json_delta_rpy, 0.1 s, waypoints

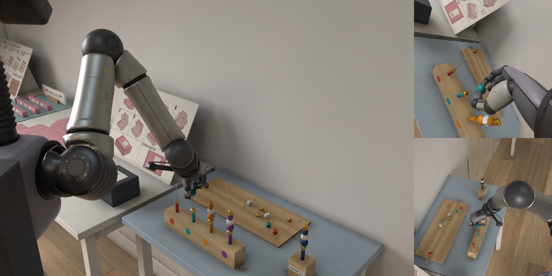R 357 -314 135, 0 0 -100, 97 -23 0, 8, tips 14 23 91, 15 51 92, 6 37 59, -8 34 53. Base. Camera -625 -527 764, 90 16 -41, 17 -99 -1

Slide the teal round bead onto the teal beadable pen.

{"arm": {"position": {"x": 0.4, "y": -0.2, "z": -33.3}, "rotation": {"roll": -0.1, "pitch": 0.0, "yaw": 0.5}, "grip": 0.08, "thumb": {"thumb_x": 0.0, "thumb_y": 0.1, "thumb_z": -0.7}, "index": {"index_x": -0.1, "index_y": -1.4, "index_z": -0.4}, "middle": {"middle_x": -0.1, "middle_y": -0.1, "middle_z": 0.8}, "ring": {"ring_x": 0.0, "ring_y": 0.0, "ring_z": 0.5}}}
